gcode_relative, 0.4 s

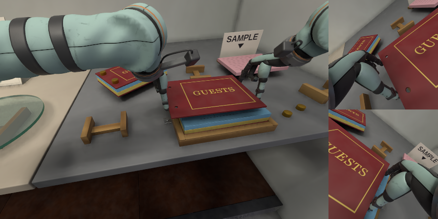R 681 -181 87, -5 20 -98, 98 22 -1, 50, tips 7 -3 105, 9 82 105, 5 36 61. L 625 51 87, 4 -20 -98, -97 -26 1, 49, tips 11 3 105, 13 -80 106, 5 -37 63. Base. Head 6 16. Camera 298 9 310, 77 10 -63, 10 -99 -4

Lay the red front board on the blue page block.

T1 G91 G1 X8.5 Y-24.6 Z-7.6 A0.1 B-0.3 C0.9 S48.7
T2 G91 G1 X4.8 Y-26.7 Z-7.2 A0.0 B-0.3 C1.1 S46.7
T2 M100 (thumb) -6.0 -0.1 0.0
T2 M100 (index) -1.0 1.0 0.0
T2 M100 (middle) 0.0 0.0 -2.2
